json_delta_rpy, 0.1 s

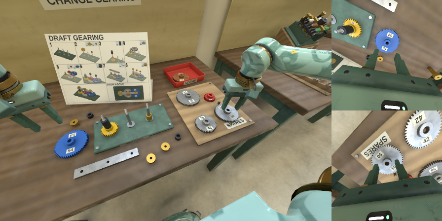R 440 -400 51, -1 0 -100, 38 92 0, 45. L 528 231 126, 1 0 -100, -18 98 0, 45. Base. Camera 218 -27 412, 62 -23 -75, -35 -94 0

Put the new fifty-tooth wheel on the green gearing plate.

{"right": {"position": {"x": 0.2, "y": -0.1, "z": -0.6}}}
